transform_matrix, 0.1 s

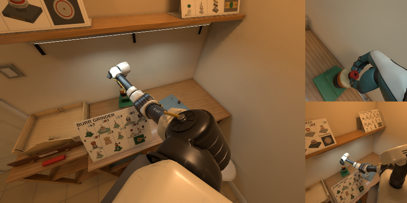R 636 -462 222, 0 0 -100, 96 -27 0, 19, tips 14 30 124, 24 63 125, 6 64 125, -9 41 62, -21 40 56. Base. Head -55 49. Camera 39 -70 772, 38 -54 -75, -82 -58 0
matrix: 0.273 0.962 -0.005 0.636 0.962 -0.273 0.000 -0.462 -0.001 -0.004 -1.000 0.222; gripper: 0.019; thumb: 0.014 0.030 0.124; index: 0.024 0.063 0.125; middle: 0.006 0.064 0.125; ring: -0.009 0.041 0.062; little: -0.021 0.040 0.056
base: 0.000 0.000 0.000
head: -0.955 0.847

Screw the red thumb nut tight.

matrix: 0.634 0.773 -0.005 0.637 0.773 -0.634 0.003 -0.462 -0.001 -0.006 -1.000 0.223; gripper: 0.004; thumb: 0.016 0.041 0.120; index: 0.023 0.056 0.123; middle: 0.006 0.058 0.123; ring: -0.010 0.041 0.059; little: -0.021 0.041 0.054
